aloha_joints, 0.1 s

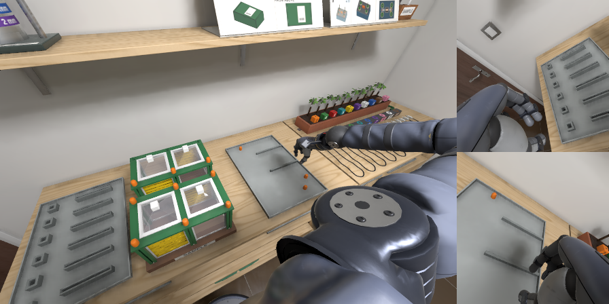R joints 60 112 -95 106 65 -21 40, 330 -622 160, 1 0 -100, 91 -42 0, 16, tips 15 25 125, 15 69 125, 7 43 74, -10 40 66, -21 39 60. L joints 63 96 -49 131 78 -69 40, 420 370 351, 0 0 -100, -100 0 0, 18, tips 15 -30 124, 24 -63 125, 6 -64 126, -10 -40 66, -22 -39 59. Torso joints 837. Base. Head -38 44. Camera 115 -51 693, 57 -45 -69, -62 -78 0
[1.097, 1.672, -0.862, 2.292, 1.362, -1.204, 0.701, 0.19, 0.015, -0.030, 0.124, 0.024, -0.063, 0.125, 0.006, -0.064, 0.126, -0.010, -0.040, 0.066, -0.022, -0.039, 0.059, 1.042, 1.959, -1.655, 1.845, 1.131, -0.375, 0.699, 0.17, 0.015, 0.025, 0.125, 0.015, 0.069, 0.125, 0.007, 0.043, 0.074, -0.010, 0.040, 0.066, -0.021, 0.039, 0.060, 0.837, 0.000, 0.000, 0.000, -0.672, 0.762]

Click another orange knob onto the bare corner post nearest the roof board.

[1.093, 1.673, -0.867, 2.294, 1.356, -1.198, 0.704, 0.19, 0.015, -0.030, 0.124, 0.024, -0.063, 0.125, 0.006, -0.065, 0.125, -0.010, -0.041, 0.065, -0.021, -0.039, 0.059, 1.169, 1.912, -1.867, 1.758, 0.866, -0.354, 1.009, 0.17, 0.015, 0.025, 0.125, 0.015, 0.068, 0.125, 0.007, 0.043, 0.074, -0.010, 0.041, 0.066, -0.021, 0.040, 0.060, 0.839, 0.000, 0.000, 0.000, -0.670, 0.762]
